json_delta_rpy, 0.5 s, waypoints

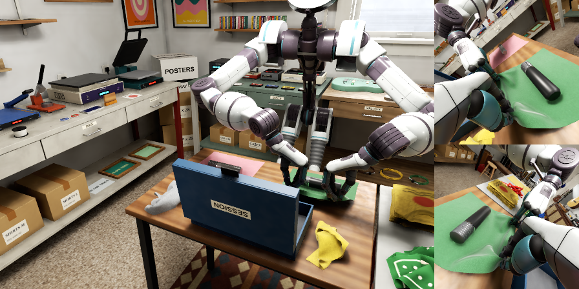R 726 111 870, 9 0 -100, 1 100 1, 0, tips 22 47 154, 32 63 155, 6 58 154. L 721 265 868, 9 1 -100, 1 100 1, 0, tips 21 -48 154, 31 -65 155, 6 -62 154. Base. Camera 1655 294 1456, -80 -42 -42, -45 89 -2

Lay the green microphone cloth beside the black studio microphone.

{"right": {"position": {"x": -95.1, "y": 0.7, "z": 40.2}, "rotation": {"roll": 0.0, "pitch": -13.5, "yaw": 0.1}, "thumb": {"thumb_x": 1.6, "thumb_y": 23.5, "thumb_z": -8.3}, "index": {"index_x": -3.0, "index_y": -14.3, "index_z": -5.6}, "middle": {"middle_x": 0.5, "middle_y": -3.5, "middle_z": -1.8}}, "left": {"position": {"x": -94.6, "y": -0.2, "z": 39.5}, "rotation": {"roll": -0.5, "pitch": -13.7, "yaw": -0.5}, "thumb": {"thumb_x": 1.7, "thumb_y": -20.5, "thumb_z": -7.2}, "index": {"index_x": -1.6, "index_y": 15.1, "index_z": -6.1}, "middle": {"middle_x": 0.3, "middle_y": 5.4, "middle_z": -2.7}}, "base": {"forward": 0.0, "left": 0.2, "turn_left": 0.0}}
